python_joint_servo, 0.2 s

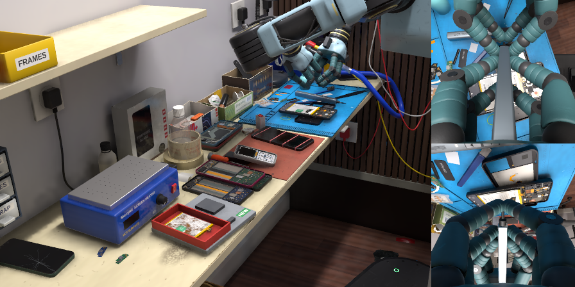R joints 47 54 -71 105 93 -53 -143, 429 -92 89, 0 64 -77, -100 1 0, 0, tips 19 -5 130, 19 6 130, -19 11 131, -19 -13 131. L joints 59 31 -81 98 -100 56 -120, 432 -40 103, -2 -57 -82, -100 1 1, 7, tips 19 13 131, 19 -11 131, -19 -5 130, -19 5 130. Torso joints 691. Base. Camera -528 1255 645, 66 -62 -42, -70 -71 -5
right.servo_j([0.824, 0.934, -1.231, 1.827, 1.628, -0.929, -2.498])
right.gripper.move(0.000)
right.move_thumb(0.019, -0.005, 0.130)
right.move_index(0.019, 0.006, 0.130)
right.move_middle(-0.019, 0.011, 0.131)
right.move_ring(-0.019, -0.013, 0.131)
left.servo_j([1.029, 0.537, -1.405, 1.715, -1.747, 0.977, -2.100])
left.gripper.move(0.007)
left.move_thumb(0.019, 0.013, 0.131)
left.move_index(0.019, -0.011, 0.131)
left.move_middle(-0.019, -0.005, 0.130)
left.move_ring(-0.019, 0.005, 0.130)
torso.move(0.691)
base.move(0.000, 0.000, 0.000)

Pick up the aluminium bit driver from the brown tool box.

right.servo_j([0.825, 0.934, -1.230, 1.829, 1.629, -0.928, -2.498])
right.gripper.move(0.009)
right.move_thumb(0.019, -0.012, 0.130)
right.move_index(0.019, 0.013, 0.131)
right.move_middle(-0.019, 0.014, 0.131)
left.servo_j([1.029, 0.533, -1.408, 1.712, -1.749, 0.978, -2.098])
left.gripper.move(0.000)
left.move_thumb(0.019, -0.003, 0.124)
left.move_index(0.019, 0.014, 0.118)
left.move_middle(-0.019, 0.015, 0.118)
left.move_ring(-0.019, -0.015, 0.118)
